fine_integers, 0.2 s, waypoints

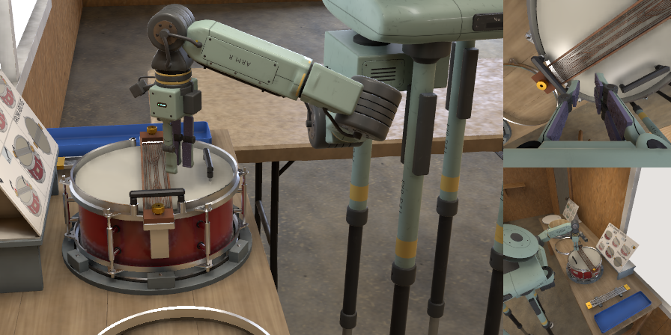R 605 201 1047, -1 -1 -100, -63 -78 1, 25. Base. Camera 826 1581 1658, -23 -88 -41, -97 25 1
60549,20076,104699,29526,-10469,-67,2515,0,0,0

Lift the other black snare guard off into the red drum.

62929,22822,104699,30877,-5735,-13,2516,2,0,1
